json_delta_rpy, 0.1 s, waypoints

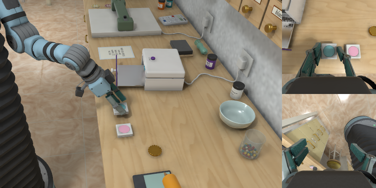R 449 -222 100, 14 25 -96, -97 -17 -19, 120. L 499 288 46, 39 39 -83, 71 -71 1, 49. Camera 926 -293 673, -40 67 -63, 83 55 6

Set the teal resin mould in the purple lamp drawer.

{"right": {"position": {"x": -0.4, "y": 0.0, "z": 0.4}}, "left": {"position": {"x": -4.4, "y": 11.1, "z": 36.8}, "rotation": {"roll": 0.5, "pitch": 0.2, "yaw": 0.8}, "grip": 0.38}}
